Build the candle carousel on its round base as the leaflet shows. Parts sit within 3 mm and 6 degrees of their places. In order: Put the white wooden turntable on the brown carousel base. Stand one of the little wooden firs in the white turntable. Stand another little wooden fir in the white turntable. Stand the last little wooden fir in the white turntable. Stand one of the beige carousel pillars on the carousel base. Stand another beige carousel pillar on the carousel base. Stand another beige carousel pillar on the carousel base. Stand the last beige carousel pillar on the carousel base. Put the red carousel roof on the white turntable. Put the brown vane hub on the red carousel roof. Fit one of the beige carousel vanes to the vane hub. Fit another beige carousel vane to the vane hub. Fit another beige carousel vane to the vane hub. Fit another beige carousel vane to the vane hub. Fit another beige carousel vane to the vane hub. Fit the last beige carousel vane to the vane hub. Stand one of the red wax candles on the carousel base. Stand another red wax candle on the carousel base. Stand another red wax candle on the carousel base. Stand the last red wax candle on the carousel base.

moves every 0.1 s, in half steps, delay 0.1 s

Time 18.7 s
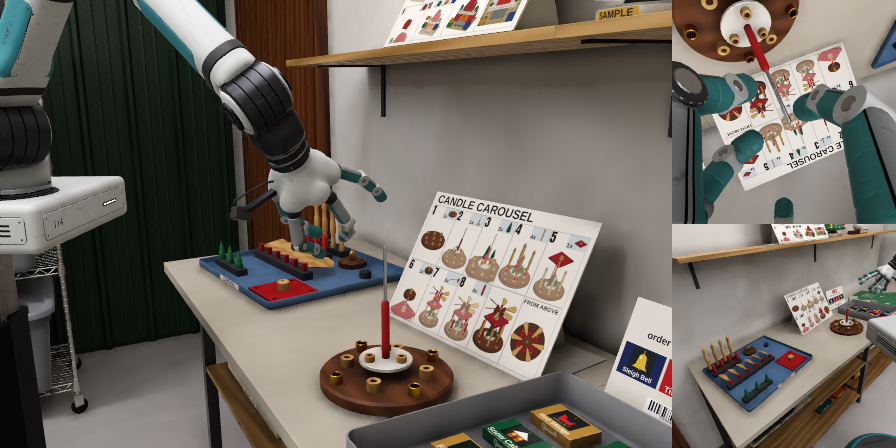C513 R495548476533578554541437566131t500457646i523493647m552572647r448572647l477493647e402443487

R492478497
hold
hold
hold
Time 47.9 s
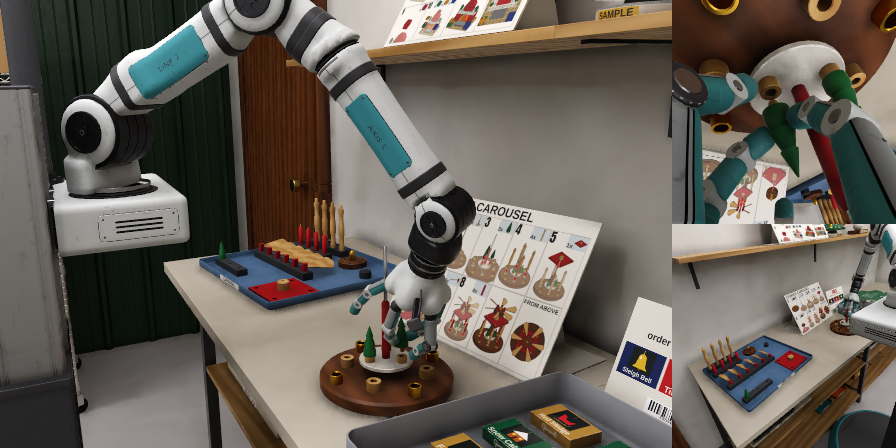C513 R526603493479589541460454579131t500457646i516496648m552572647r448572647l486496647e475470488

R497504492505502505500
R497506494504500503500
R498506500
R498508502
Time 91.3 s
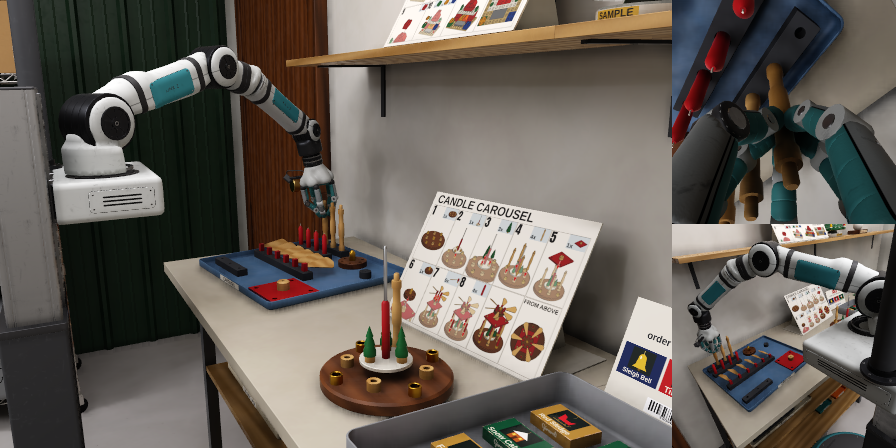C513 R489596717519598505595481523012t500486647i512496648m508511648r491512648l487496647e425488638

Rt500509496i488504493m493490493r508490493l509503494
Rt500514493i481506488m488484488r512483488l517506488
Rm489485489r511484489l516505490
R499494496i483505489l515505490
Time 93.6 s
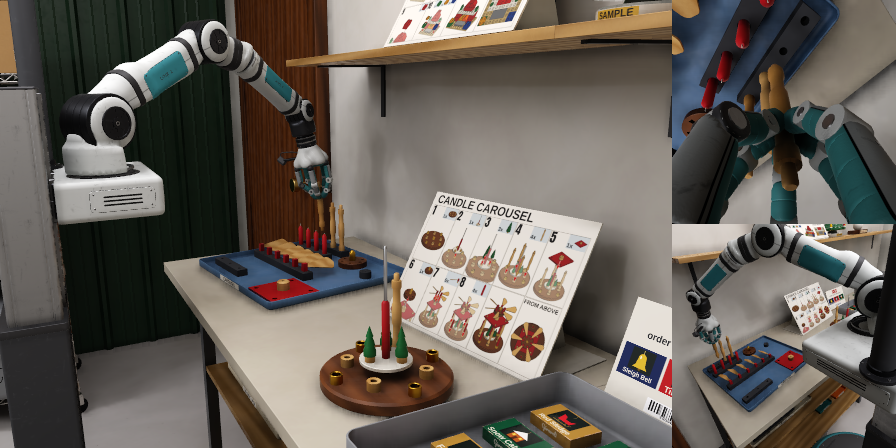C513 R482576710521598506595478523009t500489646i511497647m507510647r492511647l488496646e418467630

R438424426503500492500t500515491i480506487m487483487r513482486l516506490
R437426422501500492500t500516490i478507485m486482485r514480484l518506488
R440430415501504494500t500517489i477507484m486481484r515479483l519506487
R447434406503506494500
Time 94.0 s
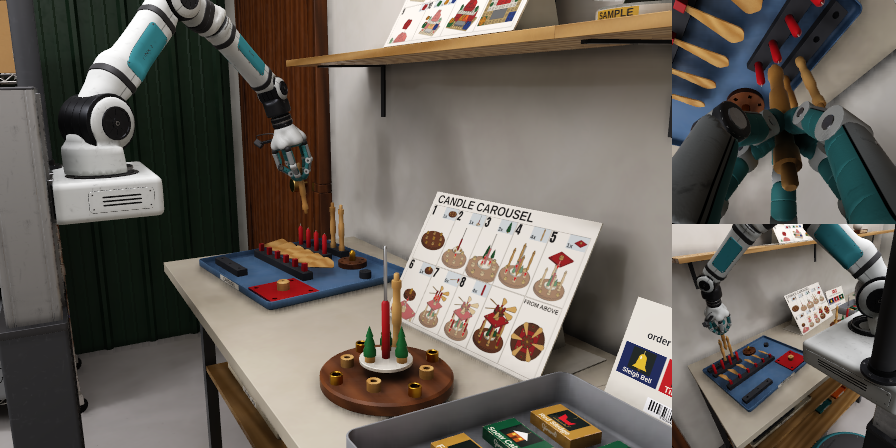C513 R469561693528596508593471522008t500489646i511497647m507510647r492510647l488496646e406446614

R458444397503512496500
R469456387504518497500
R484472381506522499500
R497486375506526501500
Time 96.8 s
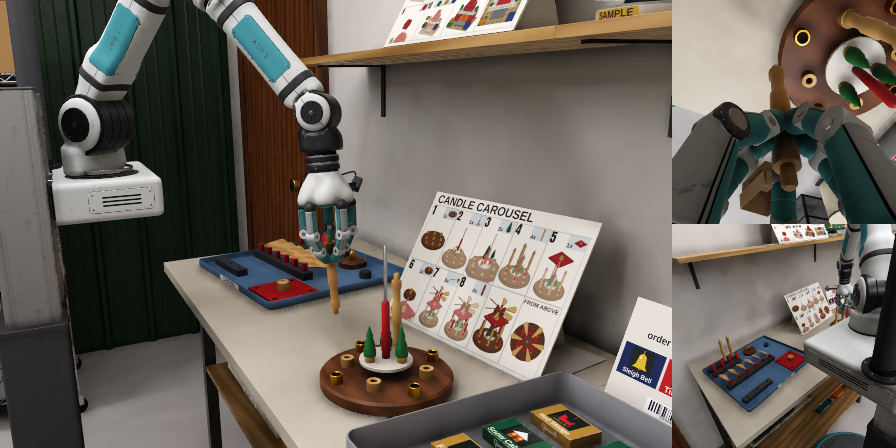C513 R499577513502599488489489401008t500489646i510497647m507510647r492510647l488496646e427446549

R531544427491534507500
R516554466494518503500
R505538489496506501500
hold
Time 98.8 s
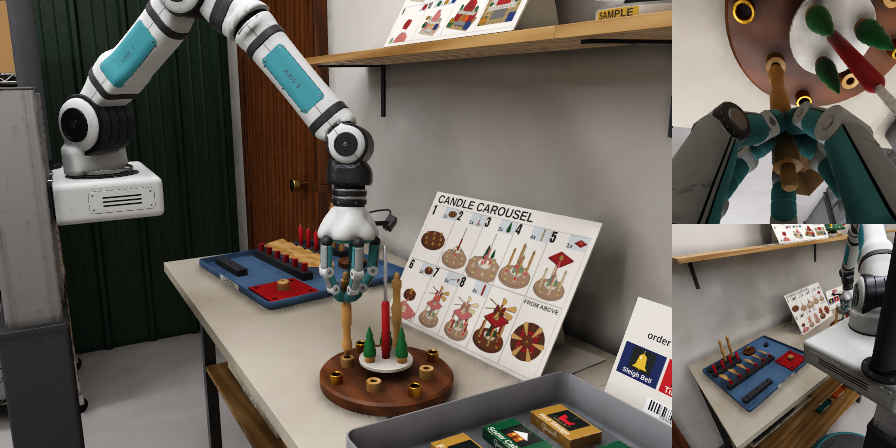C513 R503588503495599485474484405008t500489646i510497647m507510647r492510647l488496646e437457543

R498514500t498519488
R498516500t498519488
R498512500t498519488
R498504500t498519487
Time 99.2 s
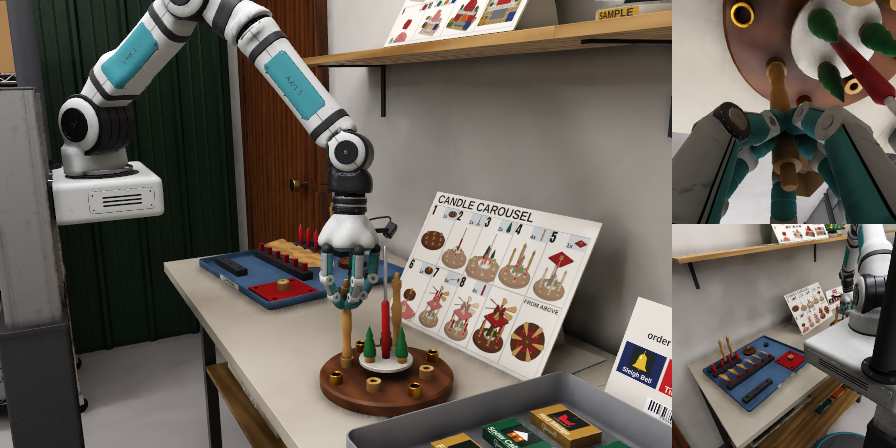C513 R503592503495599485474484405008t500489646i510497647m507510647r492510647l488496646e439459542

Rt498519487
R496498501t498519487
Rt498519487
Rt498519487
Rt499516489i481505488m488484487r513481485l514505492
Rt499507496i492502496m495493496r506492495l506502497
Rt500499500i501500500m500500501r501500500l499500500
Rm500501500r500501500
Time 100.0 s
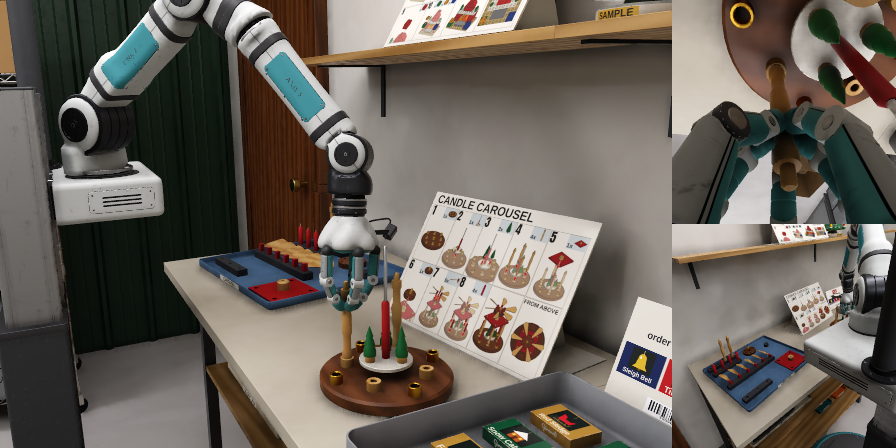C513 R503592503495599485474484405011t500488647i512496647m508511648r491512648l487496647e439459542

Rm500500499
Rt500500499i500500499m500500498r500500499l499500499
Rt500498499i502499499m501501499r499501499l498499499
Rt500494500i507497499m504505499r497504499l494498500
Rt500489500i510496499m506508499r494508499l491497500
Rt500492501i508497501m505506501r496506500l493498501
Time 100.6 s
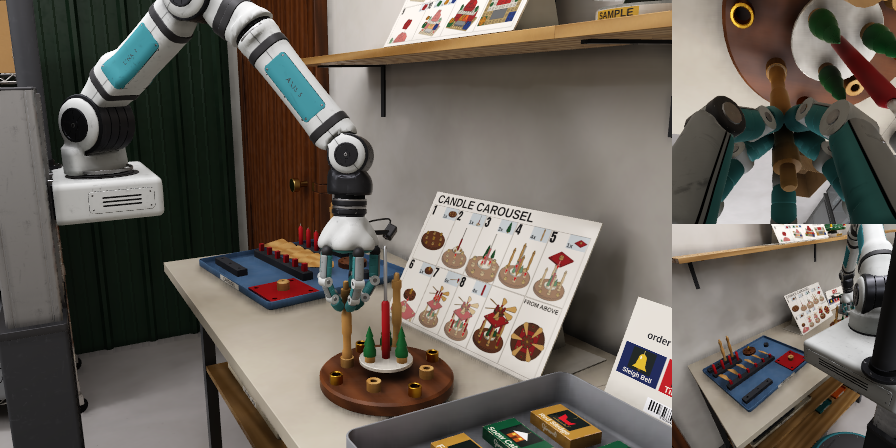C513 R503592503495599485474484405018t500483646i516495646m510514646r489514647l483495646e439459542

Rm503503501l497499501
hold
hold
hold
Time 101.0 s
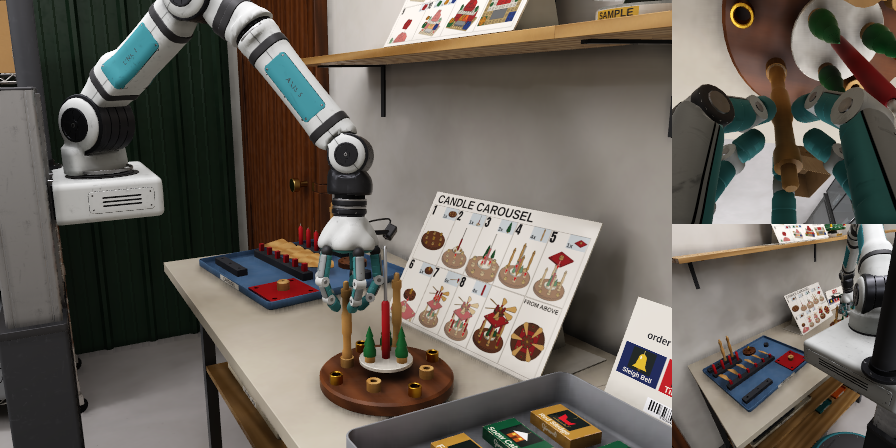C513 R503592503495599485474484405030t500477647i522493647m514519647r486519647l478493647e439459542

R498494500
R498468500
R498434502
R493416511500500498500
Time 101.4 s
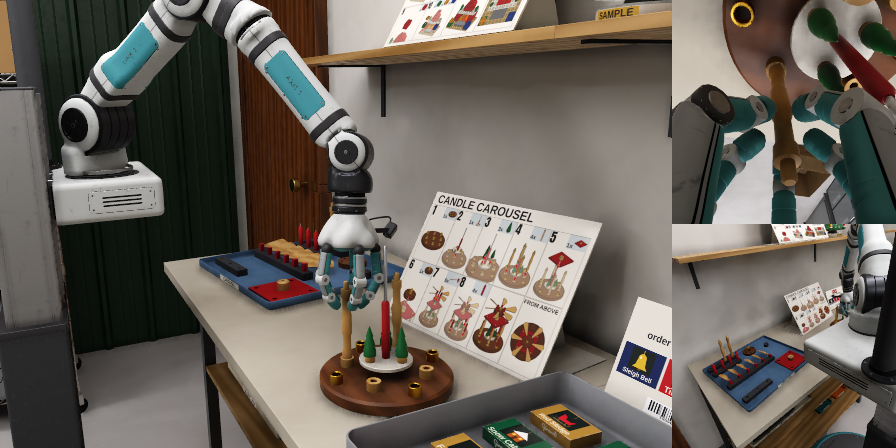C513 R503588503495599485474484405030t500477647i522493647m514518647r486519647l478493647e436456543

R491418523500498498500
R483442557501494496500
R474474594505488493500
R469492615505486491500
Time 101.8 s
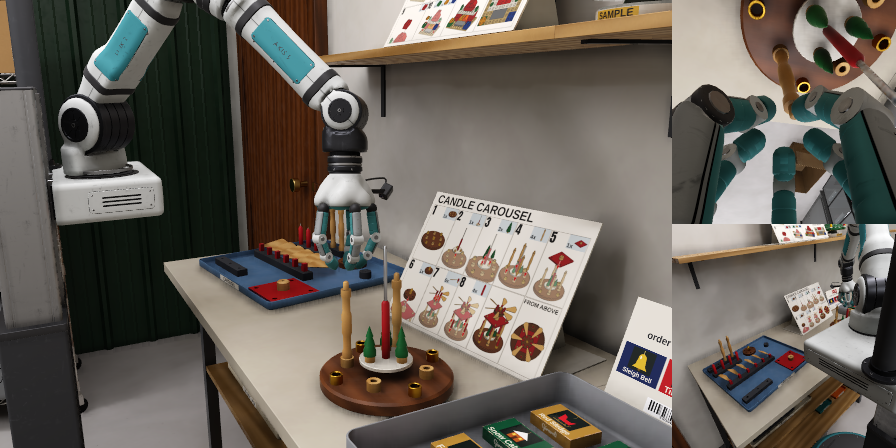C513 R501573512499599486476486404030t500477647i522493647m514518647r486519647l478493647e427446551

R470494619505486489500
R469494617505486489500
R467496615505484489500
R469496615505484489500
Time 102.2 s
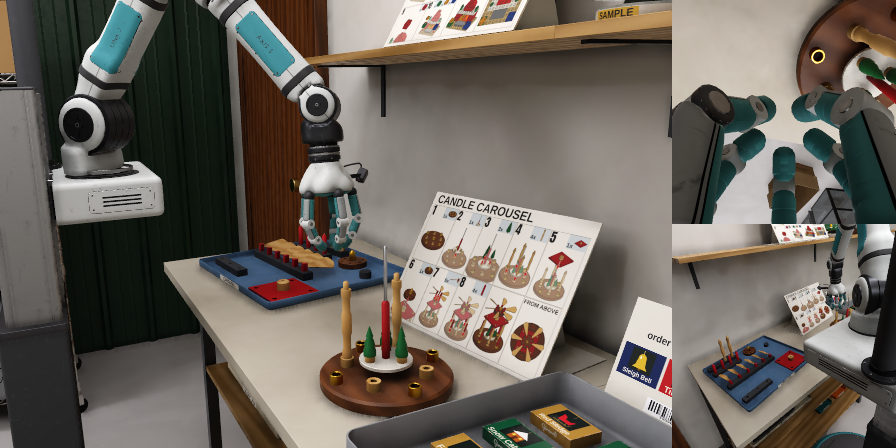C513 R495572538508599489487490401030t500477647i522493647m514518647r486519647l478493647e418438562

R469496617505486489500
R471496617505486491500
R471496617503482492500
R475498616503478490500
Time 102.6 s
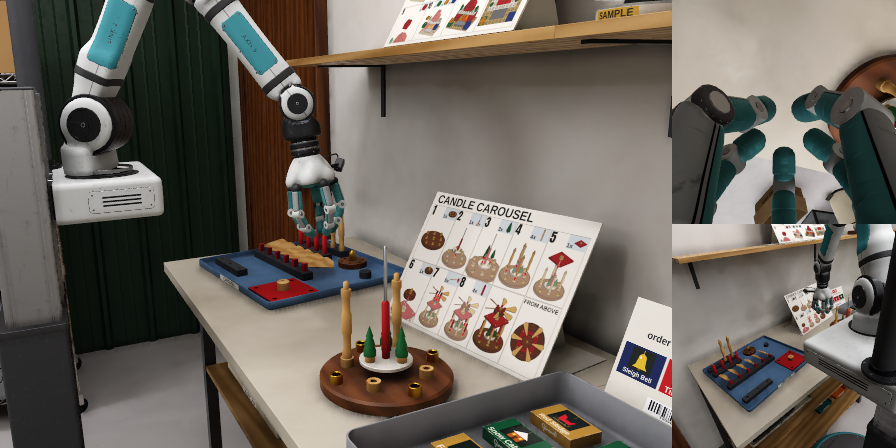C513 R489572564517598492497492400030t500477647i522493647m514518647r486519647l478493647e409434570

R479498616503474490500
R485500617501468490500
R488502619497464490500
R494502620495458491500
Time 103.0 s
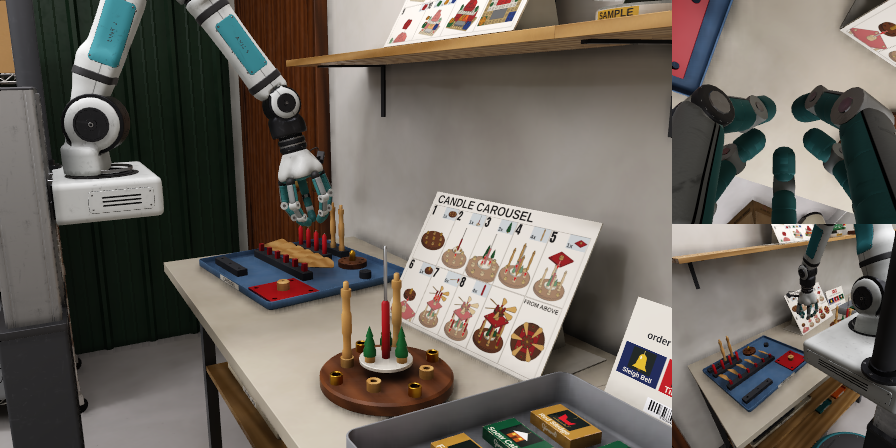C513 R485572590526597496518491402030t500477647i522493647m514518647r486519647l478493647e406433577

R500504619495452491500
R506506618493446491500
R508506618489444491500
R510506618487440490500
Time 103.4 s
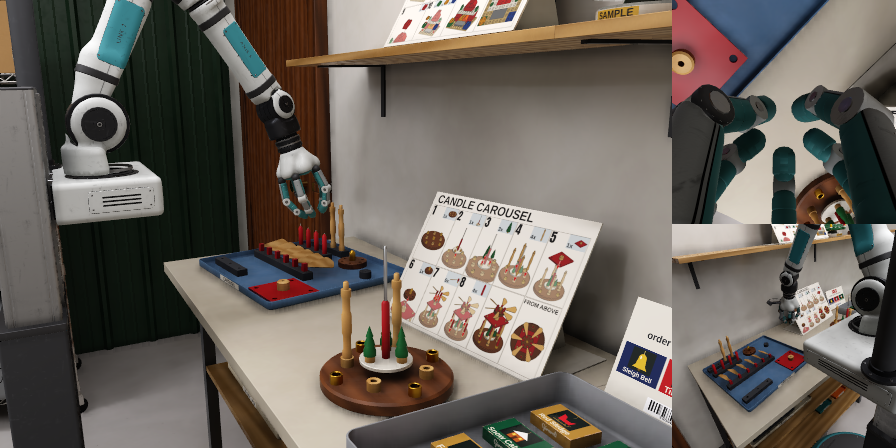C513 R486573617533594501552482416030t500477647i522493647m514518647r486519647l478493647e408436587

R512506617486438488500
R513506615486440488500
R511506615484440488500
R511506615482442488500
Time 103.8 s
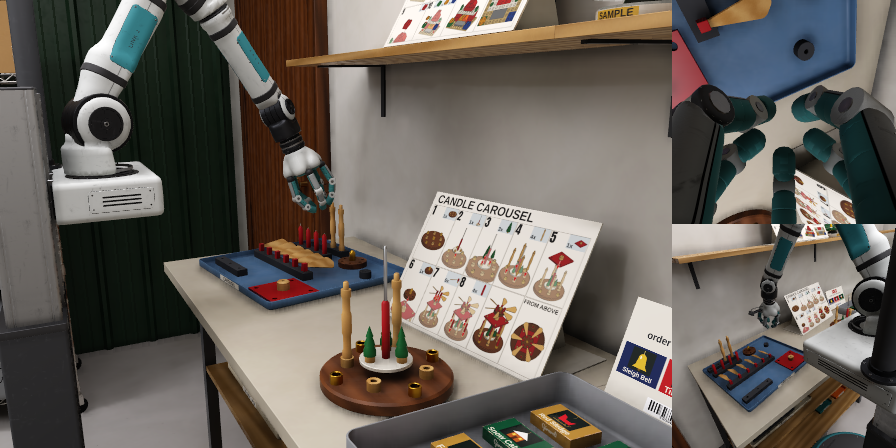C513 R489575643539592506581468451030t500477647i522493647m514518647r486519647l478493647e412441599

R511504615482444488500
R511502615483450492500
R511500615484456500500
R513500615485462508500
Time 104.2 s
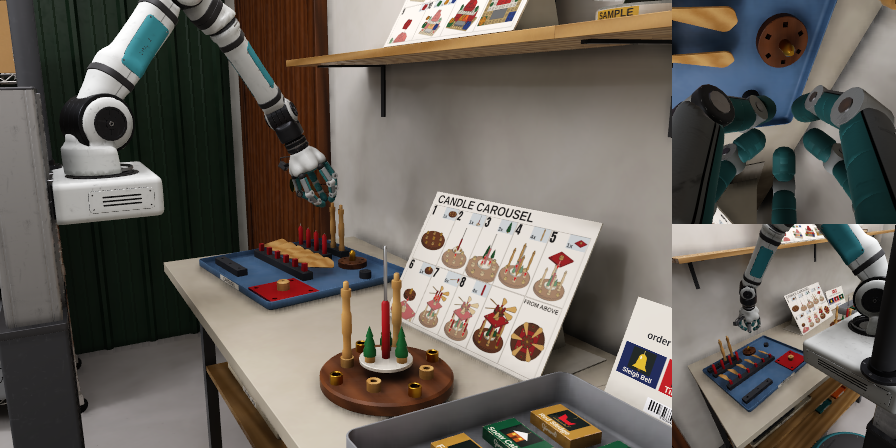C513 R491576670542590509591459491030t500477647i522493647m514518647r486519647l478493647e416449612

R513498615486468514500
R510496608486476518500
R509494598489480522500
R507502584492484519500
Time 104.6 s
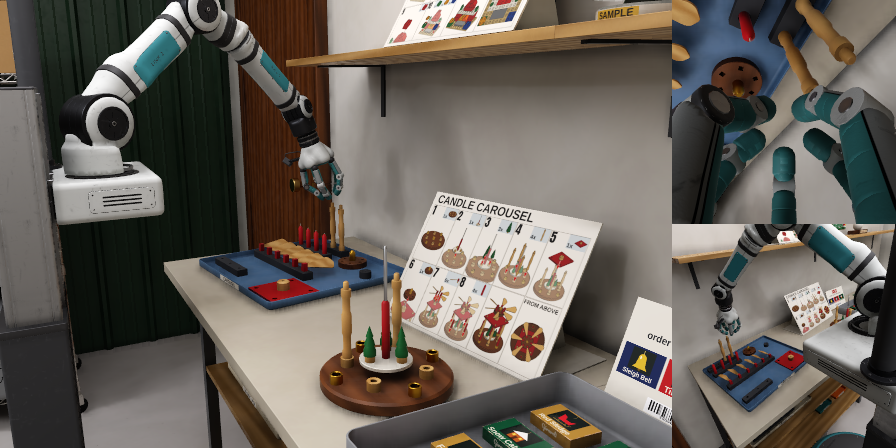C513 R494576695529596506594470515030t500477647i522493647m514518647r486519647l478493647e422464625

R506526562496488515500
R503542538497492508500
R502526516501496504500
R500504502
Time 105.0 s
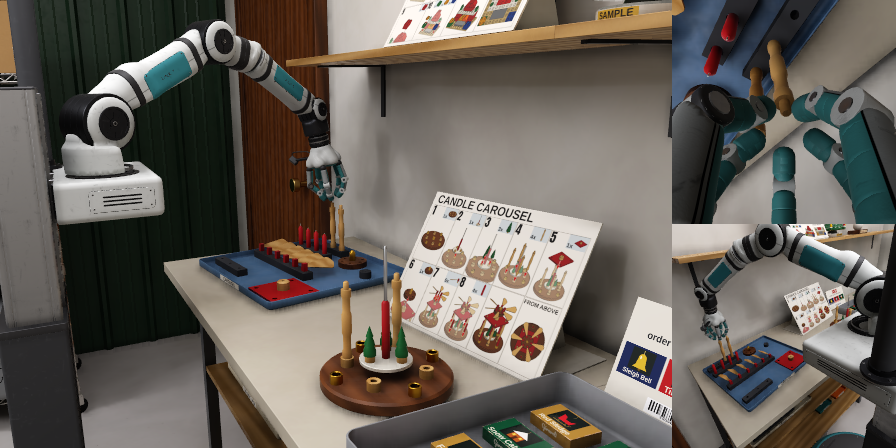C513 R494583707519598504595481524030t500477647i522493647m514518647r486519647l478493647e426477632

hold
hold
hold
hold
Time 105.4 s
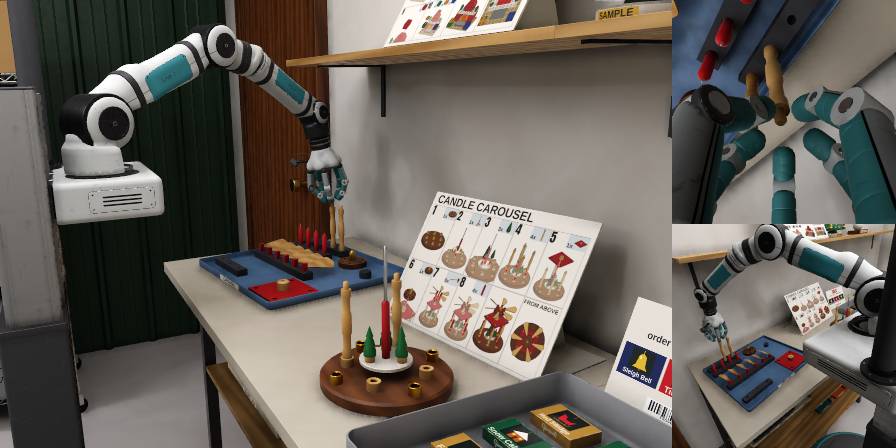C513 R495582708518598505595481524030t500477647i522493647m514518647r486519647l478493647e426477631

R499498494
R501498494
hold
hold
R497516496
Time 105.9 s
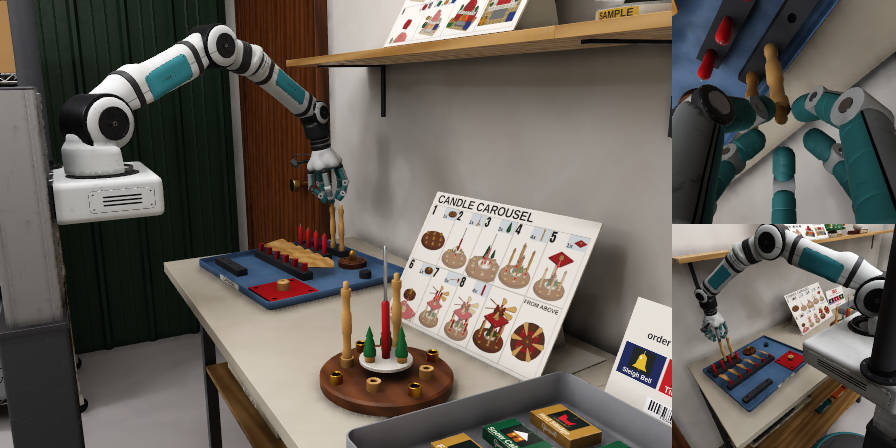C513 R495583707518598505595481524030t500477647i522493647m514518647r486519647l478493647e426477631

R497536496
R497546496
R500542498
R497536496
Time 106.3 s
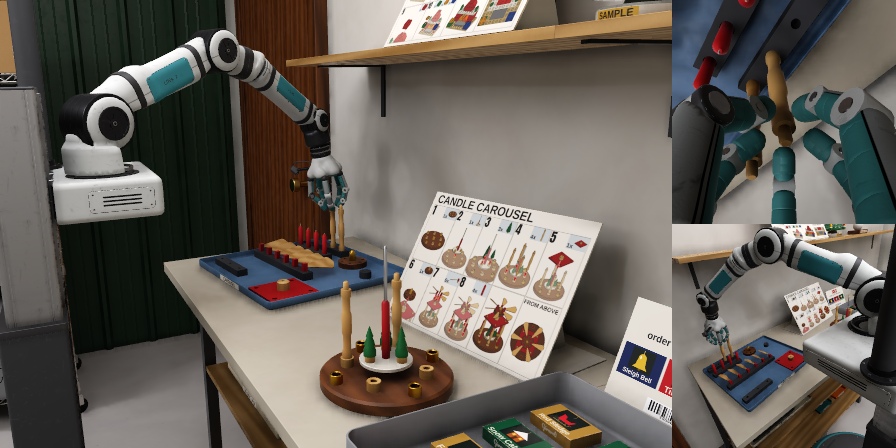C513 R495591707518598505595481524030t500477647i522493647m514518647r486519647l478493647e428481633

R497526496
R497514496
hold
hold
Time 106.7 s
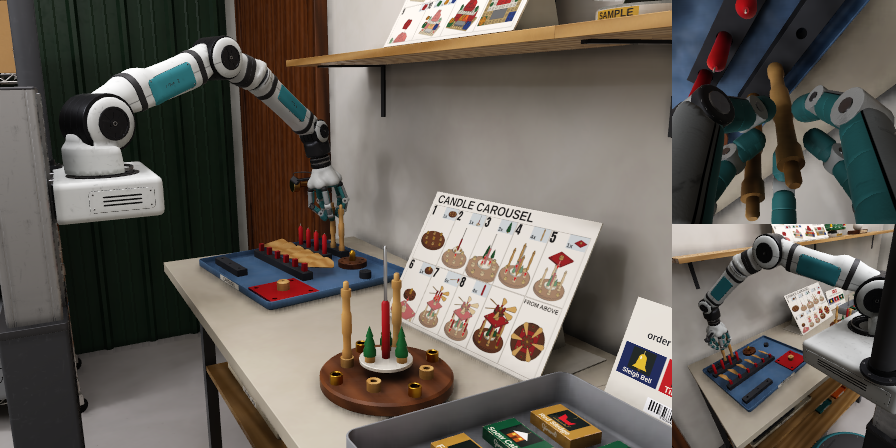C513 R495596707518598505595481524030t500477647i522493647m514518647r486519647l478493647e428484634

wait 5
Rt500504500i496502500m497497500r502497500l504501500
Rt500506500i494502500m496496500r503496500l506502500
Rm496495500r503496500
Rt500506500i494502500m497495500r503496500l506502500
Rt500506500i494502500m497495500r503496500l506502500
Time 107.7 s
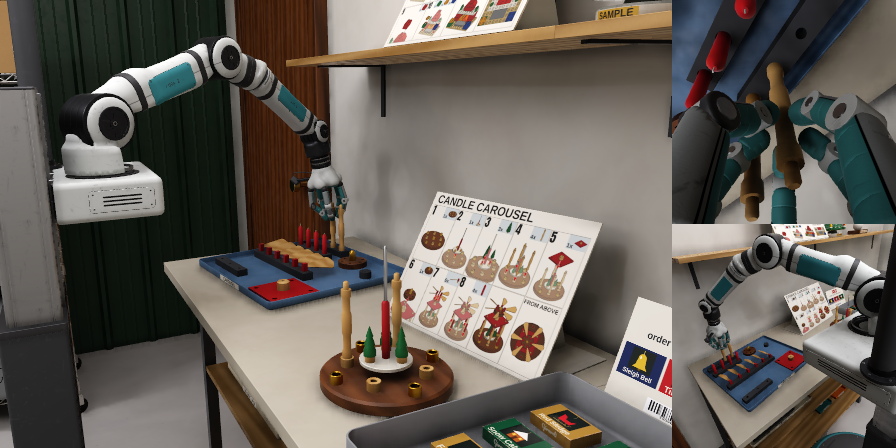C513 R495596707518598505595481524020t500482647i517495647m510515647r489515647l483495647e428483634

Rt500506499i494502499m496495499r503496499l506502499
Rt500506499i493502499m496495499r503495499l507502499
Rt500501500i498501499m499499499r503496500l502500499
Rt500504498i494502496m496494496r503496497l507502496
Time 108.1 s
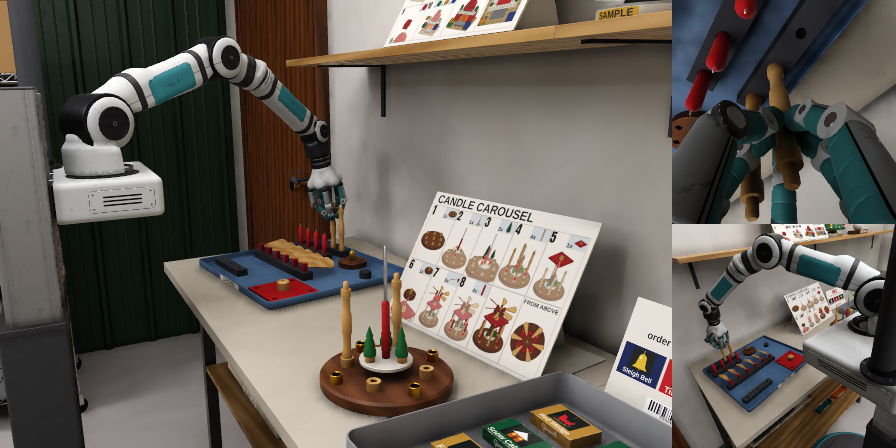C513 R495596707519598505595481524012t500488647i512496648m508512648r491512647l487496648e428483634

Rt500510494i485505490m491487490r508489492l515505490
Rt500516490i478507485m486481485r512483486l523507485
Rt500516489i477507484m486480484r513482485l523507483
R497488496t500515490l523507484
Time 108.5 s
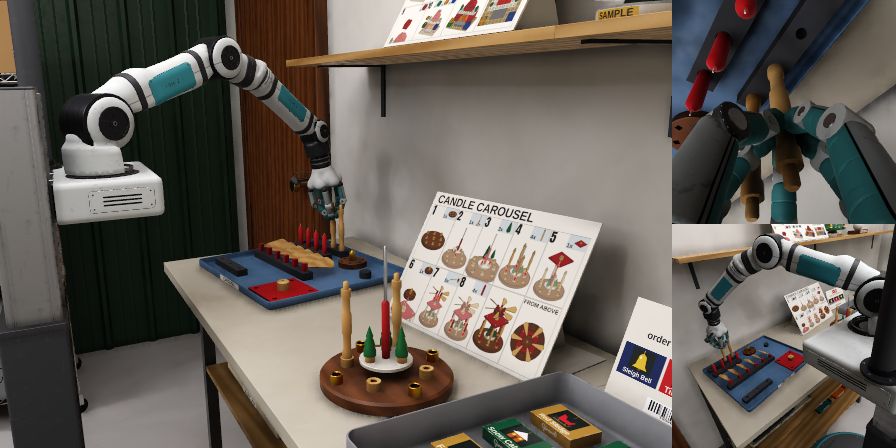C513 R495596707518598505595481524009t500489646i511497646m507511647r492511646l489497647e428484634

R499476496
R500466498
R500466498
R497474496
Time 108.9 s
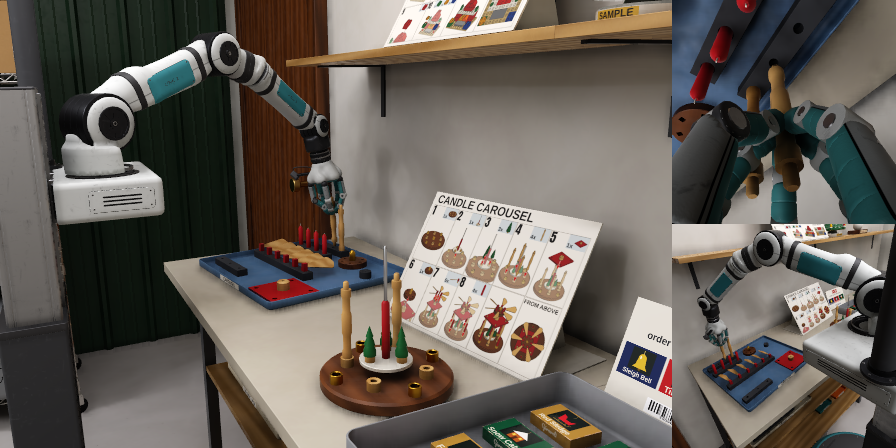C513 R495590707518598505595481524009t500489646i511497646m507510647r492511646l489497647e427480633

R497486496
hold
R500498498
hold
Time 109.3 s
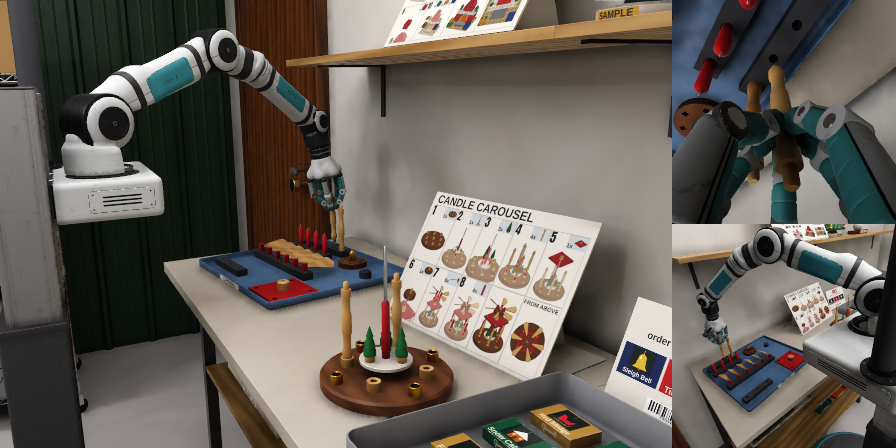C513 R495589707519598505595481524009t500489646i511497646m507510647r492511646l489497647e427479632

hold
R485462478
R468428458500502498500
R451416438
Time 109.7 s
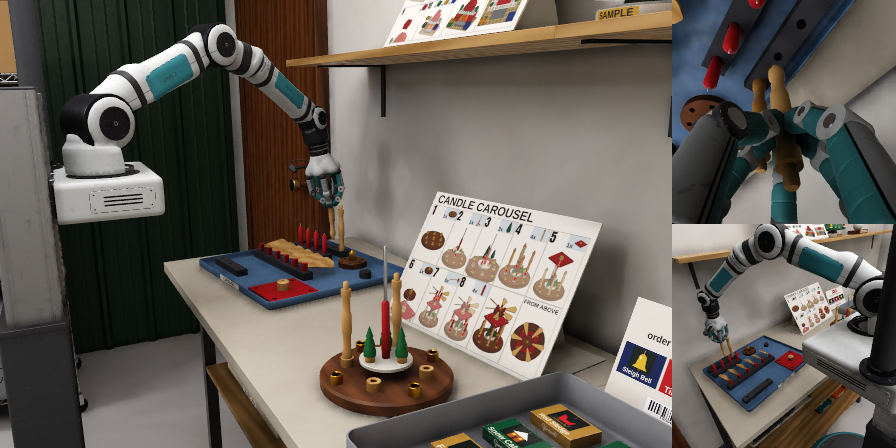C513 R492581703519598505595480524009t500489646i511497646m507510647r492511646l489497647e424470629

R441426425500502498500
R439430419
R438432417500502500500
R440432415500506500500
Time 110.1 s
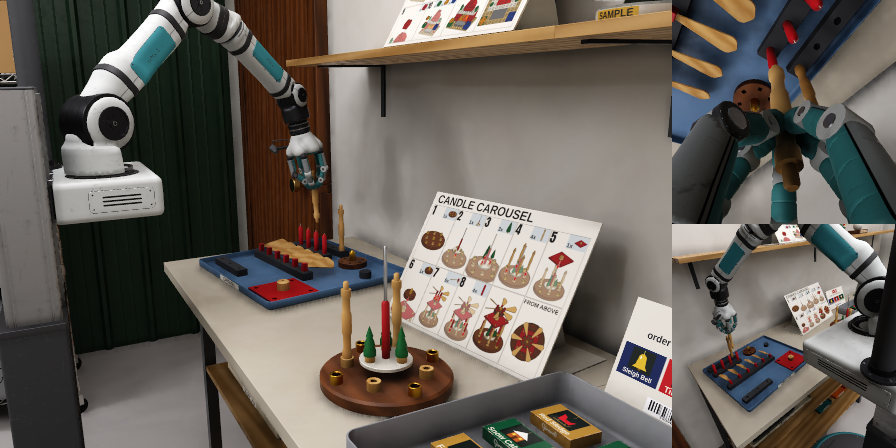C513 R479566686521598505595479522009t500489646i511497646m507510647r492511646l489497647e413450615

R446434410500510500500
R453438403502514502500
R462444398503520504500
R471452391503528506500
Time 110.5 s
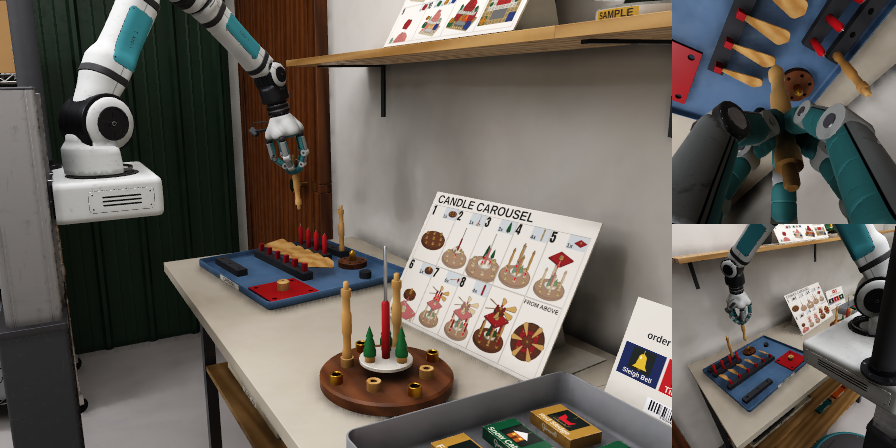C513 R468553666521598505597479512009t500489646i511497646m507510647r492511646l489497647e401436597

R481458388501534506500i478506485r513483486l522508485
R490464384501540508500
R500470381503544508500
R508476380503548508500
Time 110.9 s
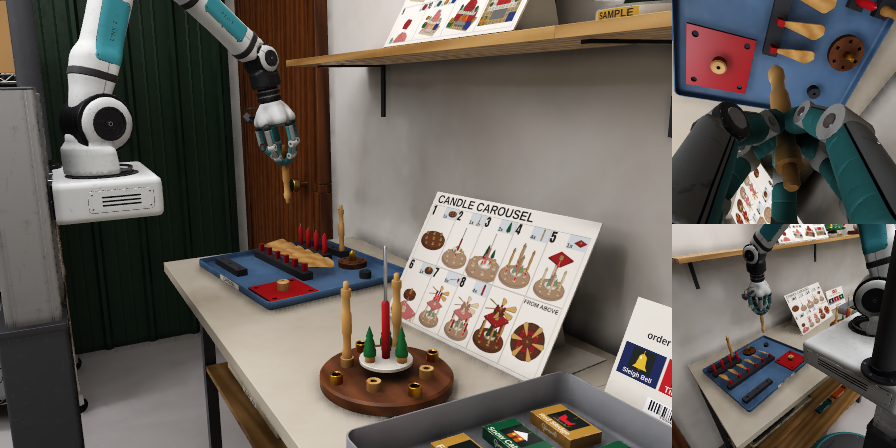C513 R466545641517598502597483483009t500489646i511497646m508510647r492511646l489497647e391430581

R512480377501552508500
R514482379501554508500
R514484379501554508500
R514484379499554508500
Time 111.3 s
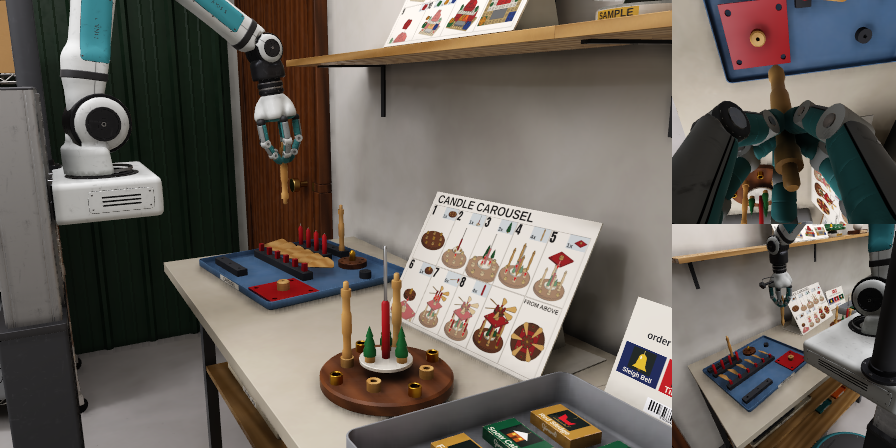C513 R468542615511599499584490447009t500489646i511497646m508510647r492511646l489497647e384429573

R516482379497552506500
R516482377497552506500
R518482377497554504500
R522484378497554504500
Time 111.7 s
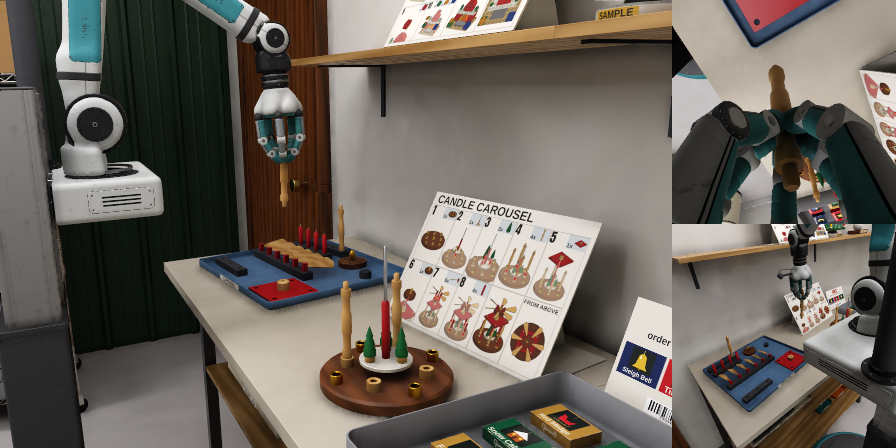C513 R471538589505600495557493418009t500489646i511497646m508510647r492511646l489497647e380428570

R526488379495552505500
R537492382494550503500
R547496385494548501500
R558502389494546501500
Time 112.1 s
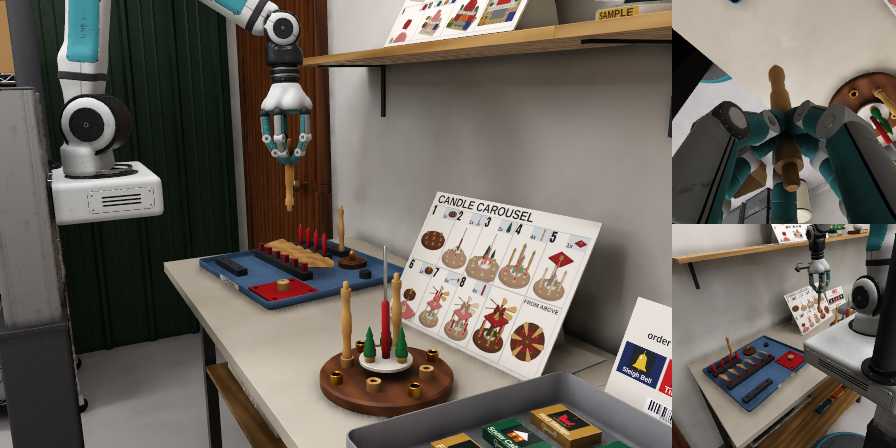C513 R478536563500600491523492403009t500489646i511497646m508510647r492511646l489497647e386429569

R567508396494544501500
R576512403494540501500
R584516408494536499500
R589520413494534499500
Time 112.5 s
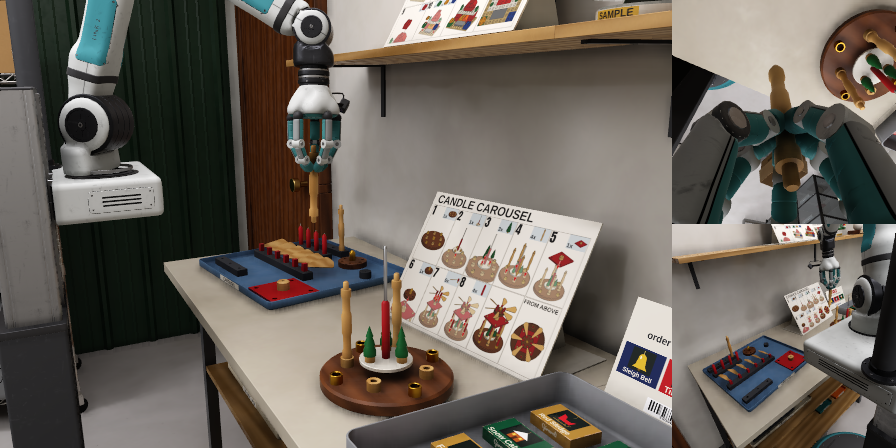C513 R493539542496599489493488401009t500489646i511497646m508510647r492511646l489497647e405433565

R592522419496532499500
R592522421496530497500
R592522421494530497500
R592522421494530497500
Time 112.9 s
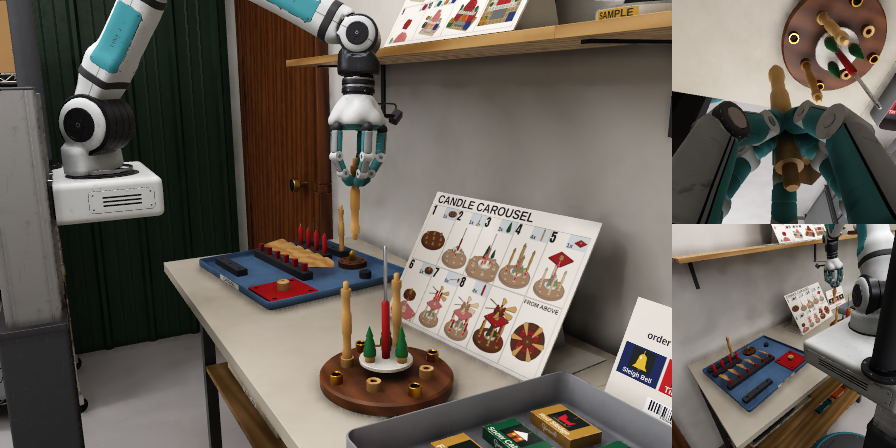C513 R513544525494599487470485406009t500489646i511497646m508510647r492511646l489497647e425443557

R587522428496528497500
R552514455498518498500
R518504483498506498500
hold
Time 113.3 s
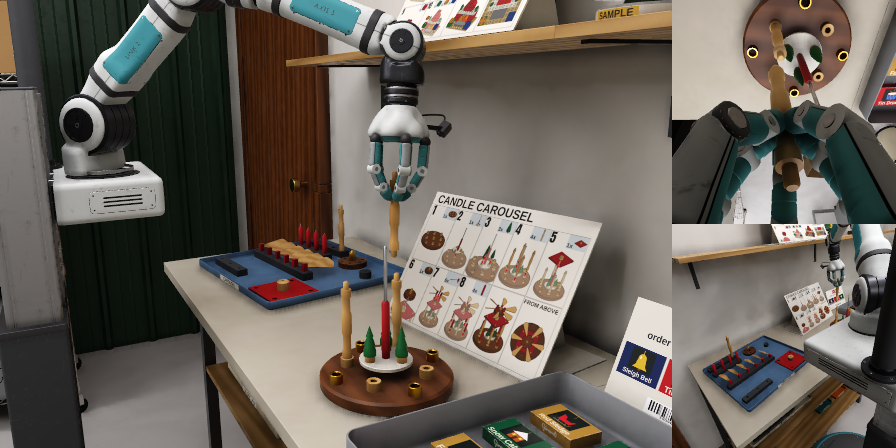C513 R525547515493599486457484411009t500489646i511497646m508510647r493511646l489497647e437453551

hold
hold
hold
R498500502
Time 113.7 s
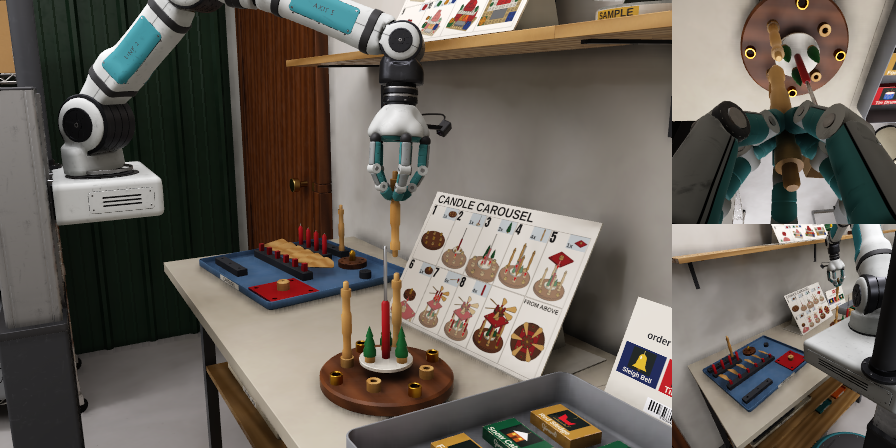C513 R525547515493599485457484411009t500489646i511497646m508510647r493511646l489497647e437453552

R499500504
hold
hold
hold
B500496500
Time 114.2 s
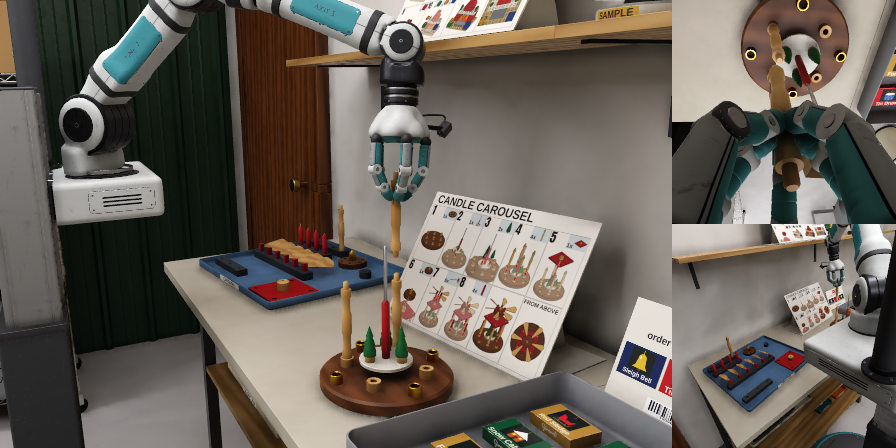C513 R525547515493599485457484411009t500489646i511497646m508510647r493511646l489497647e437453552

B500484500
B500469500
B500458500
B500453500
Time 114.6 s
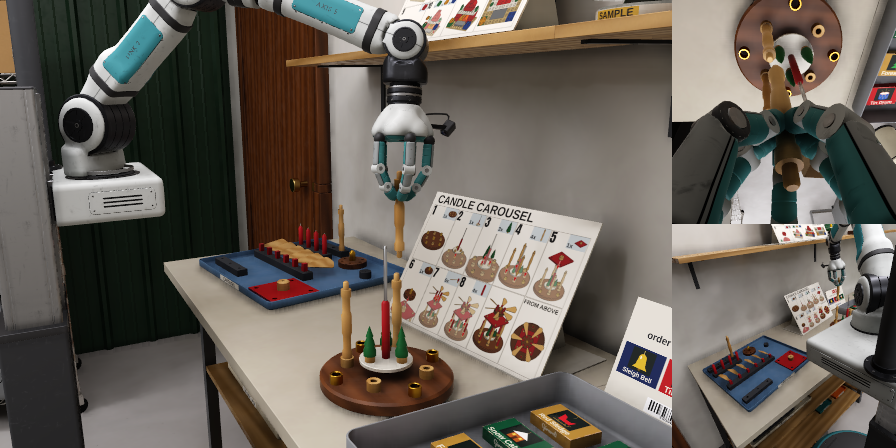C513 R529547508493599485457483411009t500489646i511497646m508510647r493511646l489497647e442453541

B500456500
B500466500
B500482500
hold
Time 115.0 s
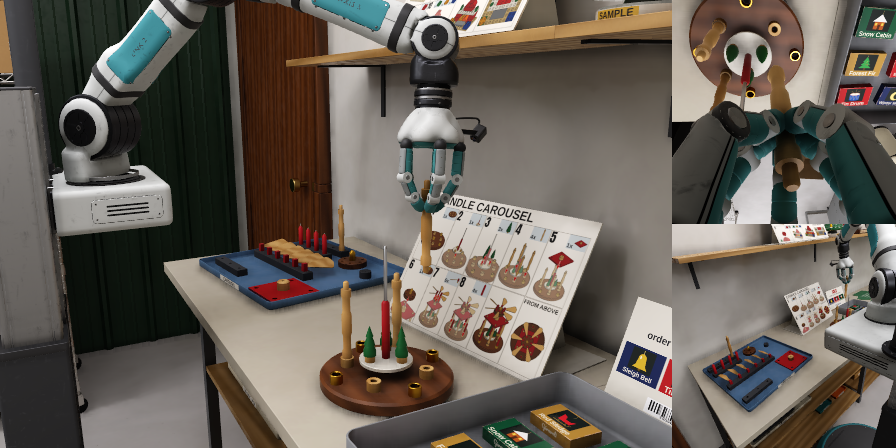C513 R537548490493599486457484411009t500489646i511497646m508510647r493511646l489497647e448453528

hold
hold
hold
hold
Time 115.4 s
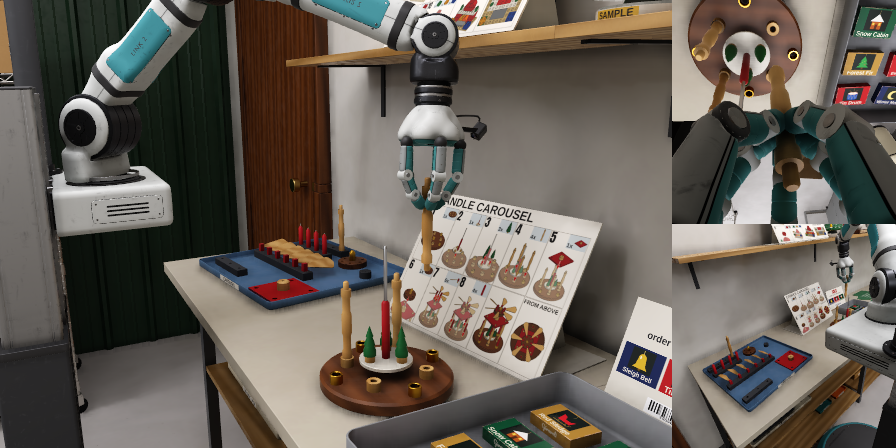C513 R536547492493599485457484411009t500489646i511497646m508510647r493511646l489497647e447453528

hold
hold
hold
R496542501
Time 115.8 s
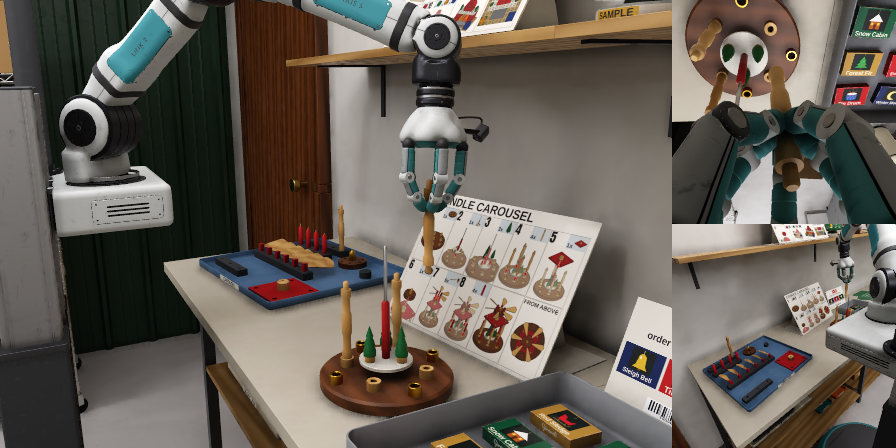C513 R536547491493599485457484411009t500489646i511497646m508510647r493511646l489497647e448453528

R496588499
R496608499
R496602499
R496596499
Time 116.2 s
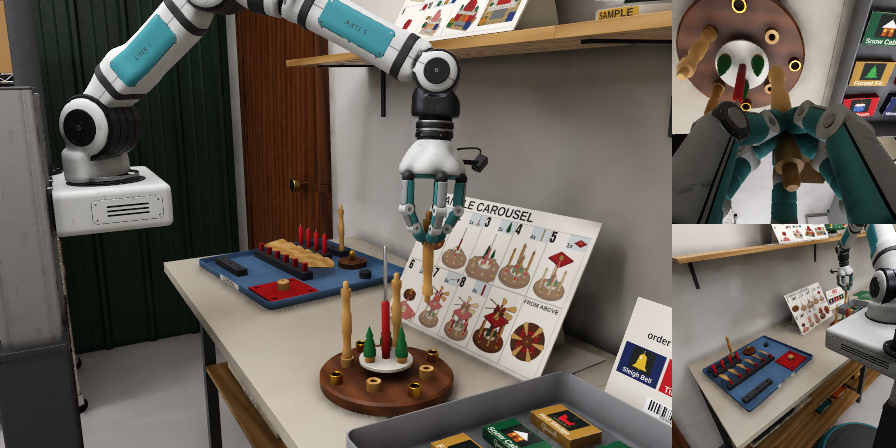C513 R536566491493599485457484411009t500489646i511497646m508510647r493511646l489497647e453460526

R496588499
R496574501
R496556501
R496530503
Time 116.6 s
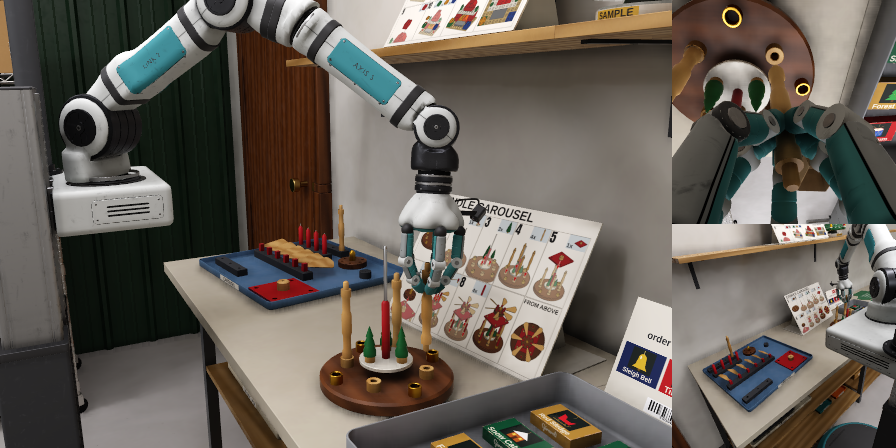C513 R536584491493599485457484411009t500489646i511497646m508510647r493511646l489497647e459467524

Rt501514491l522507484
hold
R498496500
hold
